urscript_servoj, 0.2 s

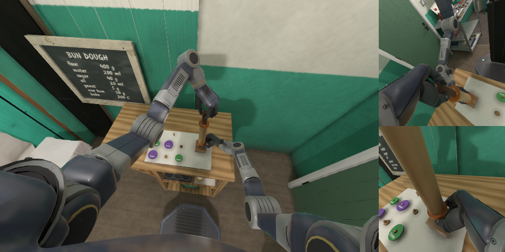R joints 2 21 -9 42 75 -44 -36, 529 -12 74, -13 73 -67, 98 18 0, 10, tips 15 30 124, 15 66 125, 6 45 63, -10 42 56, -22 42 51. L joints -7 63 -18 48 57 -112 -88, 524 -4 362, -1 -1 -100, 55 84 -1, 21, tips 16 -25 125, 22 -59 126, 4 -63 126, -12 -54 122, -27 -56 109. Torso joints 769. Base. Head 8 54. Camera 107 9 840, 58 8 -81, 14 -99 0
servoj([0.0417, 0.3660, -0.1633, 0.7361, 1.3010, -0.7628, -0.6242]) # right
rq_move(228) # right
set_thumb([0.015, 0.030, 0.124]) # right
set_index([0.015, 0.066, 0.125]) # right
set_middle([0.006, 0.045, 0.063]) # right
set_ring([-0.010, 0.042, 0.056]) # right
set_little([-0.022, 0.042, 0.051]) # right
servoj([-0.1139, 1.0998, -0.3138, 0.8308, 0.9891, -1.9628, -1.5436]) # left
rq_move(200) # left
set_thumb([0.016, -0.025, 0.125]) # left
set_index([0.022, -0.059, 0.126]) # left
set_middle([0.004, -0.063, 0.126]) # left
set_ring([-0.012, -0.054, 0.122]) # left
set_little([-0.027, -0.056, 0.109]) # left
set_torso([0.769])
set_base([0.000, 0.000, 0.0000])
set_head([0.1412, 0.9423])

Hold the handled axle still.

servoj([0.0426, 0.3662, -0.1637, 0.7365, 1.2995, -0.7645, -0.6229]) # right
rq_move(255) # right
set_thumb([0.019, 0.066, 0.107]) # right
set_index([0.023, 0.028, 0.107]) # right
set_ring([-0.011, 0.043, 0.056]) # right
servoj([-0.1087, 1.0799, -0.3049, 0.8662, 0.9824, -1.9516, -1.4998]) # left
rq_move(185) # left
set_thumb([0.016, -0.022, 0.124]) # left
set_index([0.022, -0.063, 0.125]) # left
set_middle([0.004, -0.067, 0.125]) # left
set_ring([-0.012, -0.059, 0.122]) # left
set_little([-0.027, -0.061, 0.109]) # left
